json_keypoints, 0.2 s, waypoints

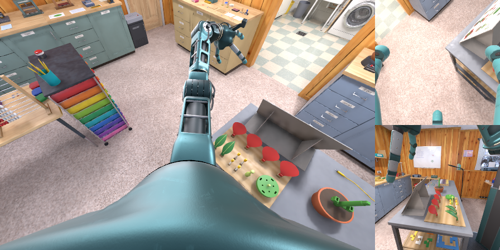R 770 -210 431, 20 -66 -73, -76 37 -54, 148, tips 0 -84 153, 73 42 153, -73 42 153. Base. Camera 99 2 819, 53 2 -85, 3 -100 0
{"arm": {"points": [746.2, -131.2, 518.4, 833.5, -241.0, 476.4, 706.7, -178.9, 385.7], "thumb": [0.0, -84.2, 152.5], "index": [72.7, 42.0, 152.6], "middle": [-72.7, 42.0, 152.6]}, "base": [0.0, 0.0, 0.000]}

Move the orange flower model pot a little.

{"arm": {"points": [746.1, -130.8, 518.6, 833.5, -240.6, 476.8, 706.8, -178.6, 385.9], "thumb": [0.0, -84.1, 152.6]}, "base": [7.9, -0.4, -0.125]}
